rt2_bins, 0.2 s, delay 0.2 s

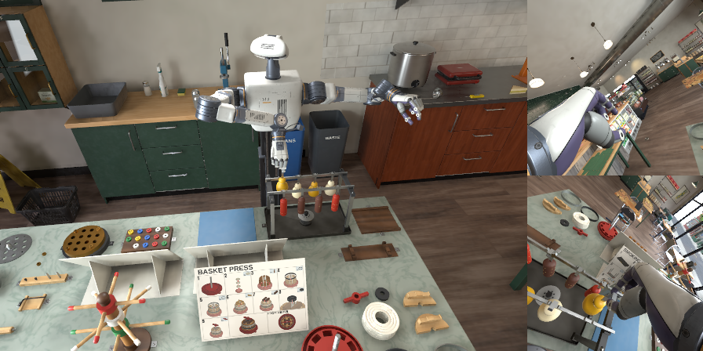R 444 1 367, 0 -1 -100, 100 -3 0, 3, tips 16 34 124, 16 58 125, 7 45 63, -10 43 56, -22 42 51. L 498 540 619, 72 26 -64, -60 -22 -77, 17, tips 15 -24 124, 15 -69 126, 7 -43 74, -10 -40 66, -22 -39 60. Base. Camera 1625 -167 1274, -78 5 -62, 9 100 -3

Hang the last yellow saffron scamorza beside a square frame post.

0 121 127 112 128 128 128 255 128 128 128 128 128 128 128 128 128 128 128 128 128 128 128 128 128 128 128 128 128 210 128 128 128 128 128 128 128 128 128 128 128 128 128 128 128 128 128 128
